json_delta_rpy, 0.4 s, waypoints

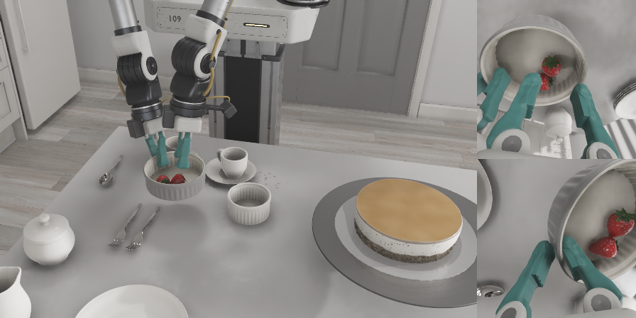R 464 -55 92, 23 27 -94, 61 71 35, 6. L 514 13 142, 17 -11 -98, 91 40 11, 32. Camera 1323 302 676, -83 -18 -53, -22 98 1

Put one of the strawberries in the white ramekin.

{"right": {"position": {"x": -1.9, "y": -2.1, "z": 0.8}, "rotation": {"roll": 0.6, "pitch": -0.4, "yaw": 0.2}, "grip": 0.00}, "left": {"position": {"x": 0.8, "y": -4.3, "z": -0.9}, "rotation": {"roll": -0.4, "pitch": -0.6, "yaw": -0.2}}}
